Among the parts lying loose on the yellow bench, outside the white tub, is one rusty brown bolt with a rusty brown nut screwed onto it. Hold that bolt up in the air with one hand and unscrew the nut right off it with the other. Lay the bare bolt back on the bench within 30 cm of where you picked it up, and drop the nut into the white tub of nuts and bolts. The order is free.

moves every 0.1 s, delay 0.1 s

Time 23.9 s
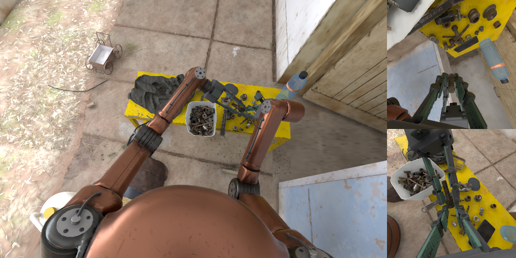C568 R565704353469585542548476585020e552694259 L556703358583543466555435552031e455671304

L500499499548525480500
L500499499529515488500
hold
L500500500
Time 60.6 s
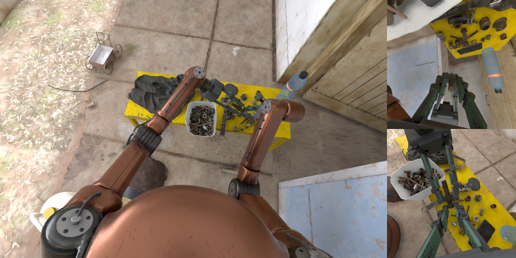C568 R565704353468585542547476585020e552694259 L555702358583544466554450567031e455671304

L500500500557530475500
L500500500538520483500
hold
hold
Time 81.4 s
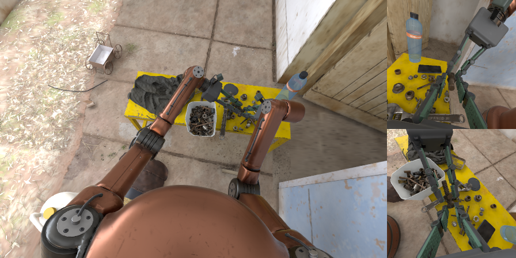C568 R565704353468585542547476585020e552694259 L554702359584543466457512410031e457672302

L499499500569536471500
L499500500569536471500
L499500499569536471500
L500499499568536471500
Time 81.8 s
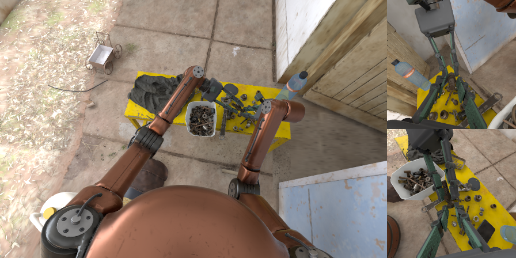C568 R565704353468585542547476585020e552694259 L554702359583543466446576465031e456672302

L500499500568535471500
L500499500568535471500
L500500500569536471500
L500500499569536471500
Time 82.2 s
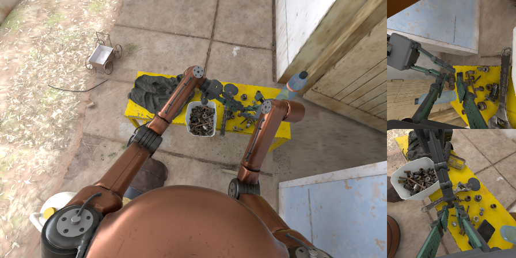C568 R565704353468585542547476585020e552694259 L554702359584543466473586543031e455671303

L500500500569536471500
L500500500569536471500
L500500500569536471500
L500499499569536471500
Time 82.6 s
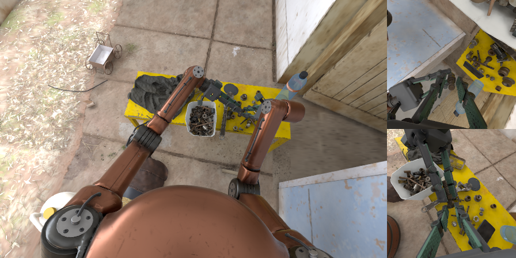C568 R565704353468585542547476585020e552694259 L554702359583543465520534592031e455671304

L500499499569536471500
L500499500569536471500
L500499500569536471500
L500499500569536471500
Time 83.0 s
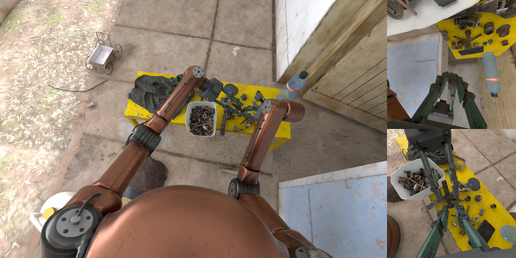C568 R565704353468585542547476585020e552694259 L554702359583544465553458574031e454670304

L500499500565534472500
L500500500548525479500
L500500500529515487500
hold
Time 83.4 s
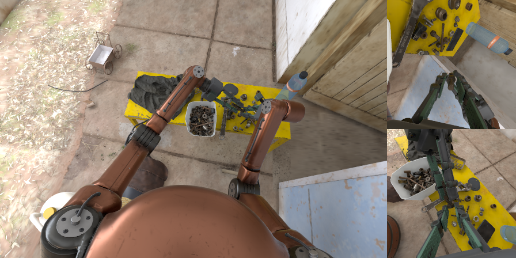C568 R565704353468585542547476585020e552694259 L554702359583543465550414513031e454670304

hold
hold
hold
L499499499500500500486
hold
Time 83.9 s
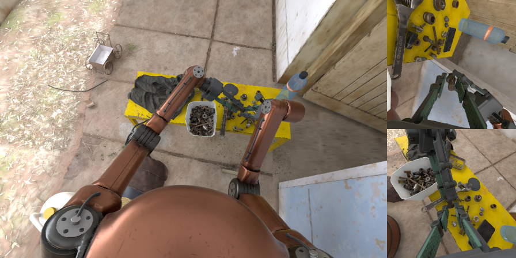C568 R565704353468585542547476585020e552694259 L554702359583543466548412506031e454670304

hold
L500500500
hold
hold
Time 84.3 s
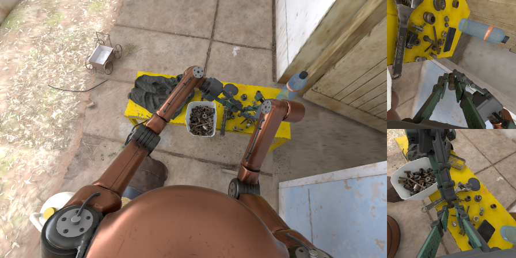C568 R565704353468585542547476585020e552694259 L554702359583543466548412506021e453670304

L500499500496498502500
L500499500480489509500
L500499500460479517500
L500499500444471524500e499499500
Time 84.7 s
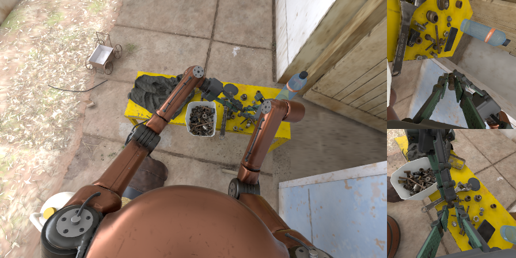C568 R565704353468585542547476585020e552694259 L554702359583543466552418523021e454670304

L500500500435466527500
L500500500433465529500
L500500500432464529500
L500499500431464529500
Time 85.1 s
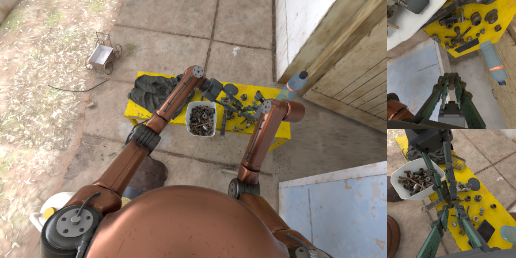C568 R565704353468585542547476585020e552694259 L554702359583543465549472582021e454670304

L500499500431464529500
L500499500431464529500
L500499500431464529500
L500500500432464529500
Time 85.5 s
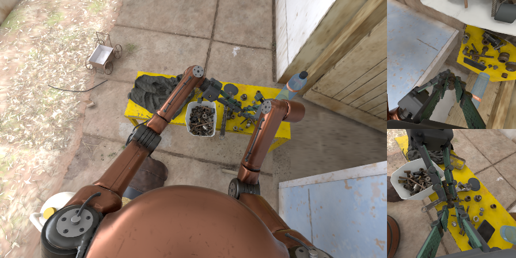C568 R565704353468585542547476585020e552694259 L554702359583543465512548587021e455671304

L500500500432464529500
L500500500432464529500
L500500500431464530500
L500499500431464530500
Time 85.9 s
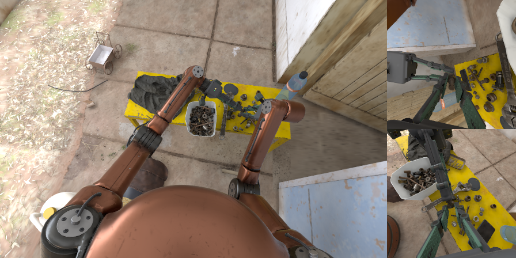C568 R565704353468585542547476585020e552694259 L554702359583543465467589530021e456671303

L500499500431464530500
L500499500432464529500e500502498
L500500500432464529500
L500500500432463529500
